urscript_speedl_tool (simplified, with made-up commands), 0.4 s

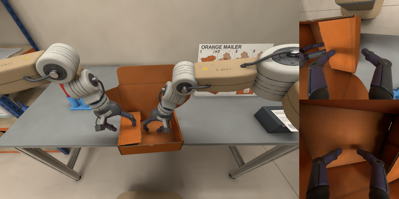R 18 493 295, -27 96 -1, -96 -27 -6, 38, tips 0 -27 146, 0 28 147. L -109 428 270, 33 95 2, -94 33 -7, 70, tips 0 41 146, 0 -45 147. Base. Head 0 45. Camera 1298, 0 71 71, 100 0 0

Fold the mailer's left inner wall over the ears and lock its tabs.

right: speedl(in_tool([0.001, -0.003, -0.001, 0.00, 0.00, 0.00]), a=5)
right: rq_move(156)
right: set_thumb([0.000, 0.000, 0.000])
right: set_index([0.000, 0.000, 0.000])
left: speedl(in_tool([0.000, 0.016, 0.039, -0.50, -0.01, 0.00]), a=5)
left: rq_move(126)
left: set_thumb([0.000, 0.000, 0.000])
left: set_index([0.000, 0.007, -0.001])
set_base([0.000, 0.000, 0.000])
set_head([0.00, 0.00])
